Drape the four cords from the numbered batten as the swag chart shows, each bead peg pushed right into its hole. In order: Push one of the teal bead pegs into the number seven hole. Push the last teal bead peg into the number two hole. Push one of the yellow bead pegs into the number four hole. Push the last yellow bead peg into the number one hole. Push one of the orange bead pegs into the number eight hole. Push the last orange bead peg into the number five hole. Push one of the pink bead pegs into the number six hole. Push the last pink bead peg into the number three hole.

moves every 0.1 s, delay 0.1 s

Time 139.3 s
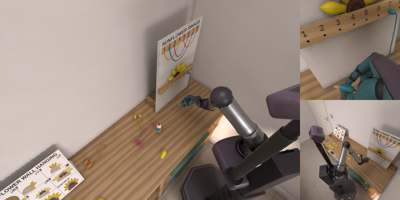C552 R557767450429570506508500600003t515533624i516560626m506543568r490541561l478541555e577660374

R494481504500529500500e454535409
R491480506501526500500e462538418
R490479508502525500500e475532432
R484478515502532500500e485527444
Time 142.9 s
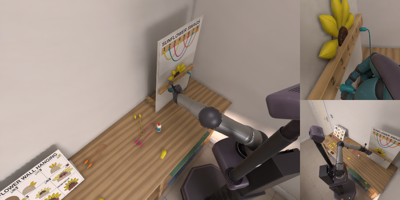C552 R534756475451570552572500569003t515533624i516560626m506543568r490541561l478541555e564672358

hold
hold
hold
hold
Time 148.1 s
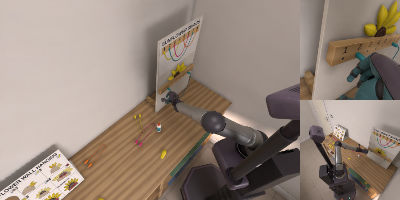C552 R523766456470591530509471595016t515525624i516569625m507543574r490541566l478539559e564672353

R454534486505464475500
R454534484506463476500
R455534483507462477500
R456533483507462478500e495517528
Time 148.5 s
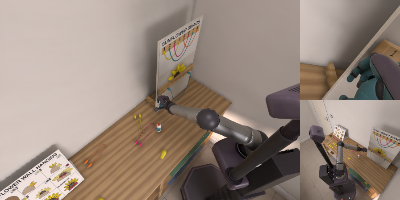C552 R509778452485595527465470589016t515525624i516569625m507543574r490541566l478539559e561677360

R458531483508463480500e495518528
R460529483509463481500e496518528
R462526484510464483500e498517530
R464523485510464484500e499517530
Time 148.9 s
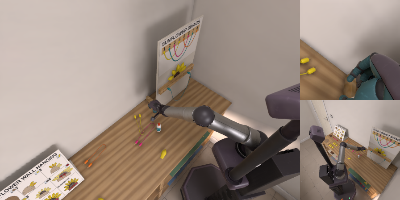C552 R496788447496595531427476564016t515525624i516569625m507543574r490541566l478539559e559682368

R466520487511466486500
R468517489511467487500
R471514492512469489500
R473511495512471491500e502517528
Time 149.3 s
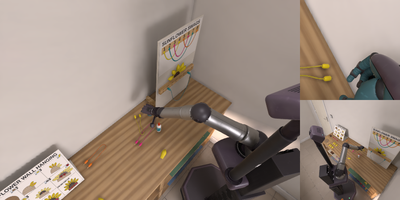C552 R485794443498591541406484531016t515525624i516569625m507543574r490541566l478539559e559687377

R475508497512473492500e502517525
R477505498512476493500e502516522
R480503500513478494500e503515522
R483501502512480496500e504513520
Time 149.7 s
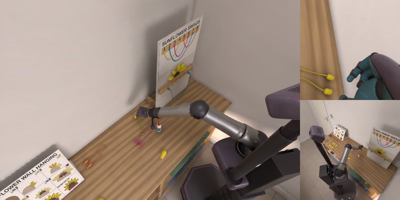C552 R477797443493586551400491501016t515525624i516569625m507543574r490541566l478539559e560692384

R485499504511482497500e504513519
R487498505510485497500e504512517
R488497505509487498500
R491497505508490498500
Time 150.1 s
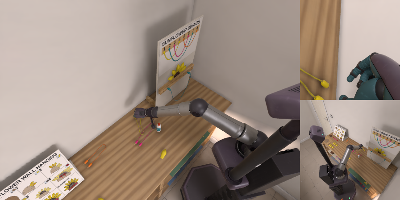C552 R471797445486579559402496482016t515525624i516569625m507543574r490541566l478539559e561695389

R494497504507492499500
R496498503505494499500
hold
R499498500502497500500
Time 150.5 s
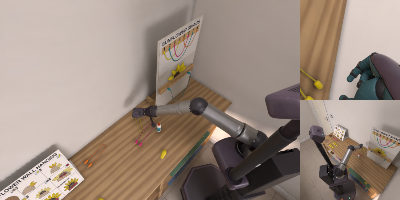C552 R469796446482575563404500473016t515525624i516569625m507543574r490541566l478539559e562697392

hold
hold
R501499499500500500500
hold
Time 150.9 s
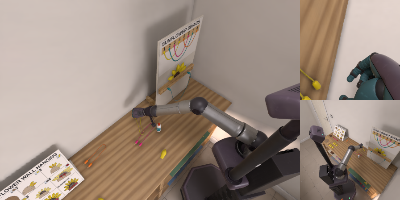C552 R468796446481574564404500471016t515525624i516569625m507543574r490541566l478539559e563697392

hold
R501510502
R500522504
R500534507
R499540508
R499539508
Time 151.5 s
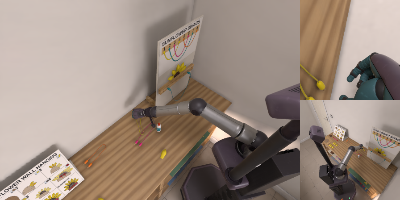C552 R468803448481575564404500472016t515525624i516569625m507543574r490541566l478539559e561705394

R499534506
R500522504
hold
hold
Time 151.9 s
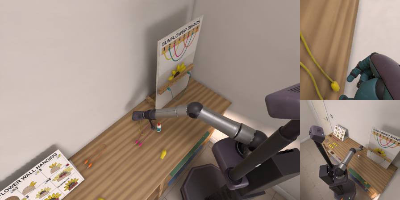C552 R467814450481575564404500472016t515525624i516569625m507543574r490541566l478539559e561714396

hold
hold
hold
R493507504
R487514510501499500500
